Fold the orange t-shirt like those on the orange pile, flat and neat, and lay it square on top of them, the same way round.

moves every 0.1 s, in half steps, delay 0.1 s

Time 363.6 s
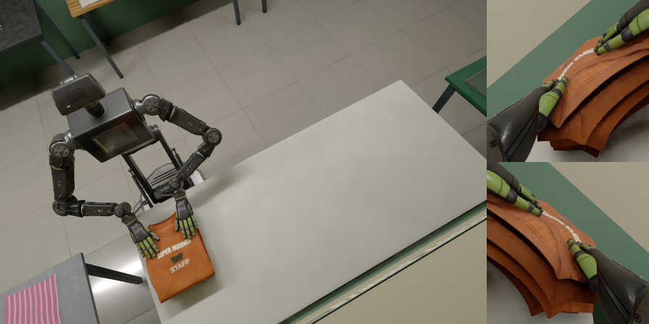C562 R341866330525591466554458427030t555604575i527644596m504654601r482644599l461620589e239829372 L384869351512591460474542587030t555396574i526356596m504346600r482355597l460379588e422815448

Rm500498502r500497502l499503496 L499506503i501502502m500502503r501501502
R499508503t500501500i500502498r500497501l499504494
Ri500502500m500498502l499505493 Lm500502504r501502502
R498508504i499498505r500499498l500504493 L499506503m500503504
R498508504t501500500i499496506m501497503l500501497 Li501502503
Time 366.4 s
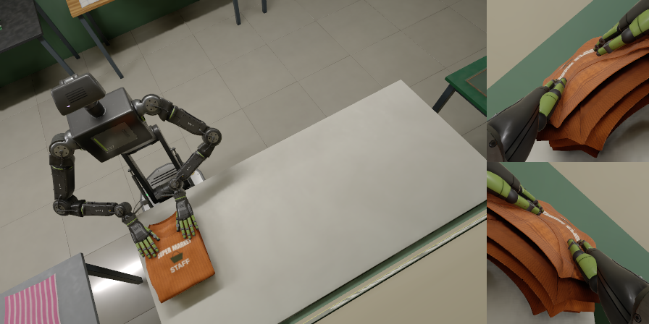C562 R341867330525591466554458427032t555604574i527646593m504654601r483647594l460623585e239829372 L384869351513590459474543587028t551395575i527357597m504347602r482356597l460379588e421816448

Ri500499502 Lt501501500m500501501
Ri500500502r499499501 Lt501500500m500502501
Ri500499503r499500502
R498498501i500498503m501495506 L499500503m500501500
R498486501i500498503r500498504 L499486503t499500500m500502500l500500499
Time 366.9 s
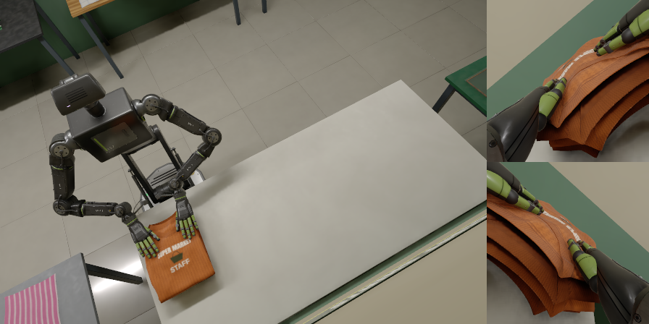C562 R341866330525591467554458427031t555604574i527645595m504654601r482646595l460623585e239829372 L384869351513590459474543587028t551395574i527357597m504347603r482356597l460379587e422816448

R497474499i500498502r500496505 L499474503
R498464501 L499464503t502500500m500499497r500500501l500500499
R498456501r500499501 L499456503i499499499m500499498r500499500l500497496
R498452501i500501499m499502497r500502499 L499450503t504501500m500500501r500499499
R500452500m499504496r500502498 L498448501503500501500i499498498m500500501e513474490
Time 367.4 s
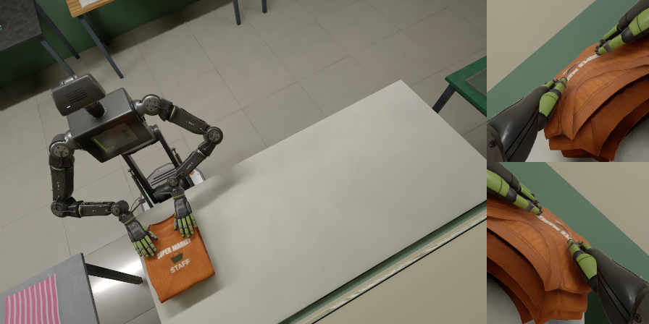C562 R341857330524591468554460426028t555604574i526643597m505650606r482644599l460623585e238826369 L384859351512591461474541587028t554395575i527358598m504348602r482356598l461380589e424812448

R500450500504500502500m499504496 L502448499505500501500i500499499e515468487
R499446498507498505500 L503446501508500502500m500499499e515466487
R497444495508498507500r500499500 L504444500511502503500e515464487
R497442495509500508500r500503496 L505440501511502503500l499498497e515460487
R494442494509500508500e512464465 L507440505514502504500
